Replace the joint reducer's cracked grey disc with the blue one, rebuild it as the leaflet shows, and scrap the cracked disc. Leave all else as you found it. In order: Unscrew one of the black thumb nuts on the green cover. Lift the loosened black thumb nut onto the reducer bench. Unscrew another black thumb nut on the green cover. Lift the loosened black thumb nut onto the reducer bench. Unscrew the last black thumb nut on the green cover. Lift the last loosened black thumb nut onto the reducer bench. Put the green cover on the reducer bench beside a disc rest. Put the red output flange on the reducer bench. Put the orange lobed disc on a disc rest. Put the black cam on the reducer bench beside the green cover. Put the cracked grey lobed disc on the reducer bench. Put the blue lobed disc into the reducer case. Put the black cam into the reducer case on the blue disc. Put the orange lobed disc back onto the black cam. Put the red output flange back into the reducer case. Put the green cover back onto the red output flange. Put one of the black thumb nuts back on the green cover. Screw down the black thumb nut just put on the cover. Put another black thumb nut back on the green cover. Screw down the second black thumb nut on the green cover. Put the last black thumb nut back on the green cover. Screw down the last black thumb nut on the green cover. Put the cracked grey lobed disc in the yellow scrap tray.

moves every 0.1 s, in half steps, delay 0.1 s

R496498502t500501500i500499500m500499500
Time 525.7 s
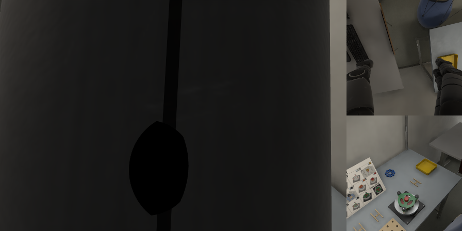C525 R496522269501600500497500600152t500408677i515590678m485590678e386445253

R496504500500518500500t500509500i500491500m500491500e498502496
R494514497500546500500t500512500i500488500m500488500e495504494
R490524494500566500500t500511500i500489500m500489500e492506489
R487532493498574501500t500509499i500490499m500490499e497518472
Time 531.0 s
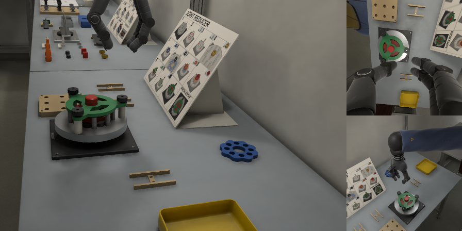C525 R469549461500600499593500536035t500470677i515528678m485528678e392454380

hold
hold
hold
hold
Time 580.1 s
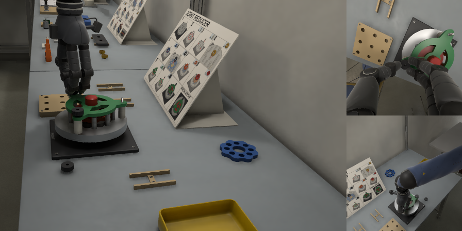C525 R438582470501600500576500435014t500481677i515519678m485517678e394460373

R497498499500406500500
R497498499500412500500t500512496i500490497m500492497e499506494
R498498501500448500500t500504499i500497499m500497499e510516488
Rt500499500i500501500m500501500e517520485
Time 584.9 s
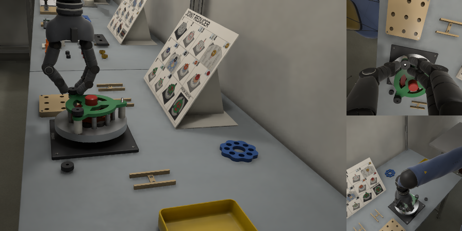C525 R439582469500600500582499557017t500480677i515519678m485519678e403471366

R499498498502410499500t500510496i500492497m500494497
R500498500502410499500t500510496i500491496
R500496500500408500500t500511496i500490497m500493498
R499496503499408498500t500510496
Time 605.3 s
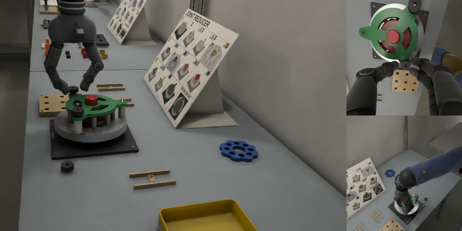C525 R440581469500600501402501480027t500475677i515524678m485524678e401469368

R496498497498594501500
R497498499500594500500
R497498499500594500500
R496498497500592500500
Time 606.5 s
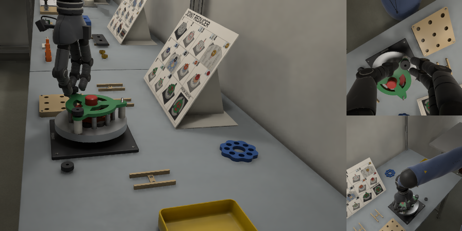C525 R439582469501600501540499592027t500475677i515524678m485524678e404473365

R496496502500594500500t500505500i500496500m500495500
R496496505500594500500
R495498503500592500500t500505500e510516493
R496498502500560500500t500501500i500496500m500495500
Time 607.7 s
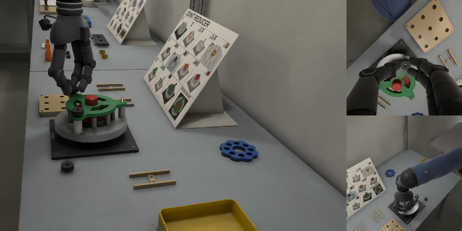C525 R439582468500600501526499597016t500480676i515519678m485518678e402471366

R501496502499408498500
R499496503499406498500
R499496503500404500500
R499496503500404500500
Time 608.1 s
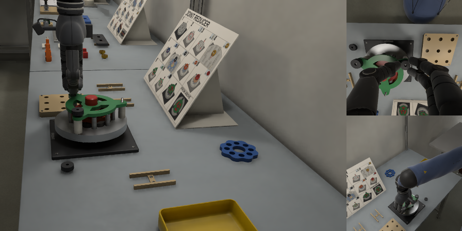C525 R440582468500600501456500590016t500480677i515519678m485518678e401469367

R499496503502406499500
R499496503502406499500
R499496503500404500500
R497496504500406500500
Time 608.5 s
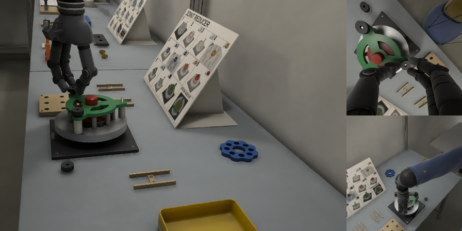C525 R440582469500600501407500538016t500481677i515519678m485519678e400467368

R497496504500404500500
R496496502499406498500
R495496503499406498500
R495496503500406500500
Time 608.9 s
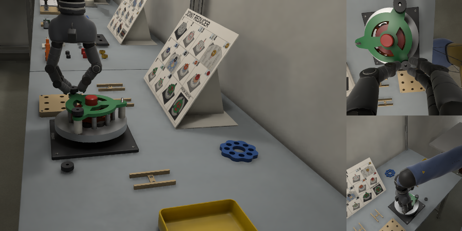C525 R440582470501600500406501466016t500481677i515519678m485519678e399465370

R496496502501406502500
R496496502502404499500
R495496503502406499500
R494496501500406500500
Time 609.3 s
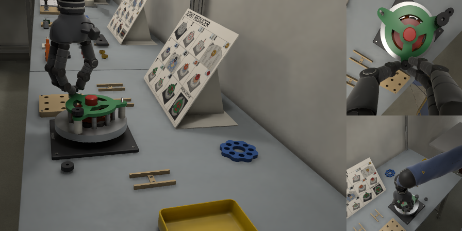C525 R440581470500600501452501412016t500481677i515519678m485519678e397463371

R496498500500404500500
R496498500500404500500
R496498500500406500500
R496496500500408500500
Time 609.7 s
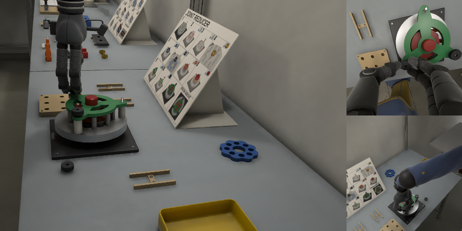C525 R439581470500600500523500403016t500481677i515519678m485519678e395461372

R496496500502406499500
R495496498502404499500
R496494497499406498500
R497492499499408498500
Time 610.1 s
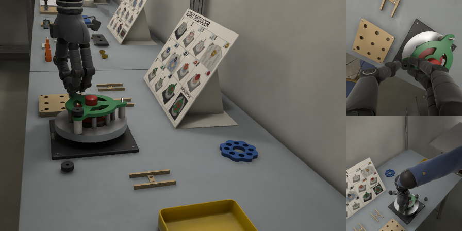C525 R439581470501600501582500442016t500481677i515519678m485519678e393460372

R497490499500408500500
R497486499500424500500e496502493
R497480499500460500500e502510487
R497480499e504512487
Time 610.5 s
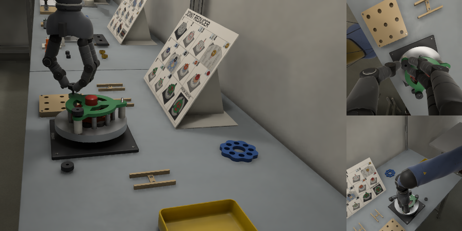C525 R439578469501600501600499491016t500481677i515519678m485519678e392460372

R498488501t500508497m500494498e504508491
R496494502500500500500t500506497i500496498m500495498
hold
hold
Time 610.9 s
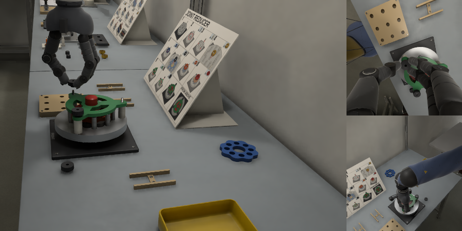C525 R439577469501600501600500492016t500481676i515519677m485519678e392460371

R507492496500518500500t500506498e527530483
R522486491500538500500e536540479
R546490480500548500500e526528489
R564492476497550499500t500508498i500495499m500494498e520514499
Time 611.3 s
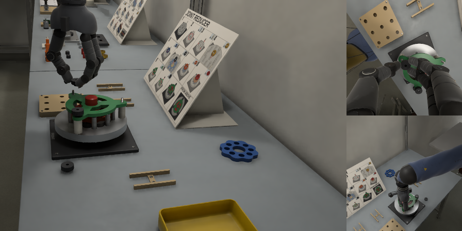C525 R444576467500600501595500469016t500480676i515519677m485519678e397465368

R579494470497554499500t500509497i500494498m500493497e518508504
R590496464499558498500e511498512
R593498463499560498500i500493498e515500512
R591496462499560498500m500493498
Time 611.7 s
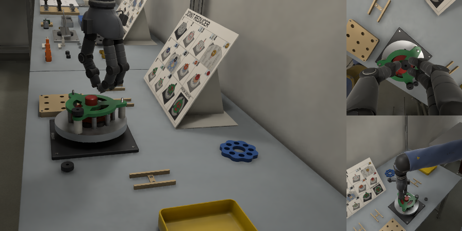C525 R464575459499600501573501432016t500481676i515519677m485519677e400466370

R593496463499560498500
R593500463499560498500
R590512464498560496500
R580530467498560496500
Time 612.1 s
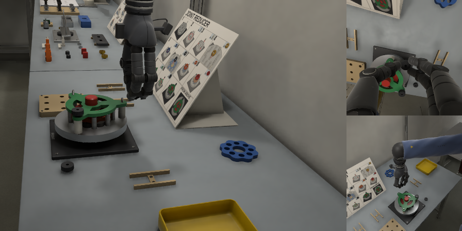C525 R484577451499600501535501406016t500481676i515519677m485519678e407469373

R560558476499558498500
R536580483499554498500
R520584492498550496500
R510574497498544496500
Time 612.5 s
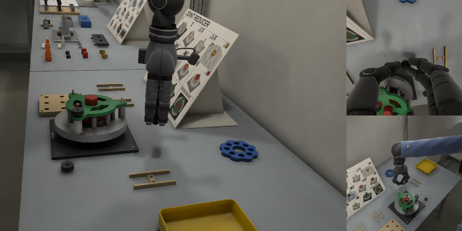C525 R495593446499600501494501400016t500481676i515519677m485519678e417479372

R504560498501530497500e531550482
R500546500501514497500e523542484
R497532499t500507497i500495498m500494498
R496516502t500506498i500496499m500495499
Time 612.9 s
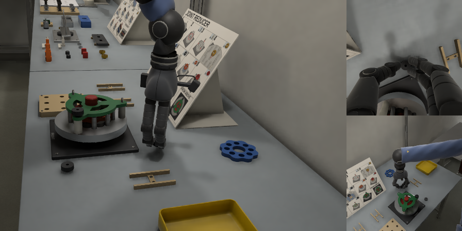C525 R496604446500600501479501402016t500481676i515519677m485519678e422486369

R496506502
Rm500495498
R497500499
Rt500504499i500497499m500496499
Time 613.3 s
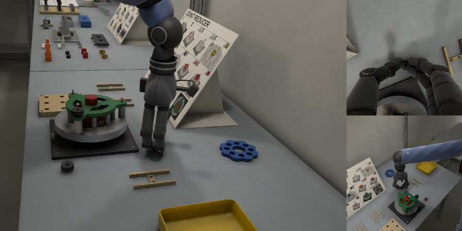C525 R495606446500600501480501402016t500481677i515519678m485519678e422487369

Rt500502500i500499500m500499500
Rt500499500i500501500m500501500
Rt500498500i500502500m500502500
R498498501500502500500t500497499i500504500m500504500
Rt500496500i500505500m500505500
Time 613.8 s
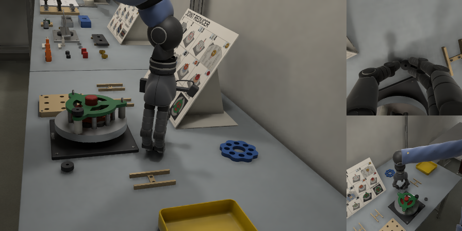C525 R495606446500600501479501402021t500478677i515521678m485521678e422487369

Rt500492500i500508500m500508500
Ri500505500m500506500
Rm500503500
Rm500501500
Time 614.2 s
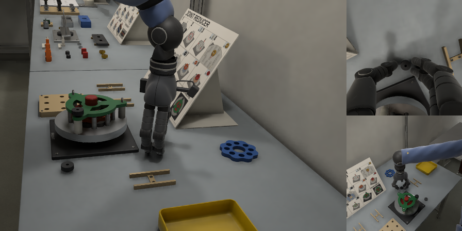C525 R496606446500600501479501402035t500470677i515528678m485528678e422487369

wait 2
R497482499
R497466499500502500500
R496456500500522500500
R494452501500544500500e487476509
